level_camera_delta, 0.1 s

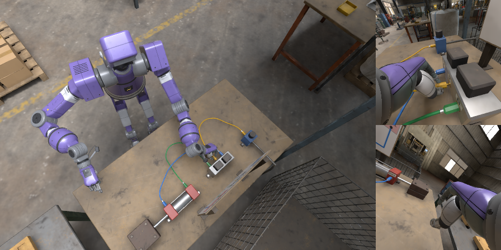R -383 1220 167, 18 91 -37, 40 -41 -82, 29, tips 15 17 124, 15 77 125, 6 44 74, -10 41 66. L 250 1352 372, 32 90 -29, -69 0 -73, 3, tips 14 -35 123, 16 -60 125, 7 -45 63, -10 -43 55. Base. Camera 1404, 6 92 40, 100 -6 0

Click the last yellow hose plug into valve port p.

R501500499500500500499t500500499i500500500m500500500r500500500 L501500497500500500497t506477491i504524490m500500500r500499500 B500500500
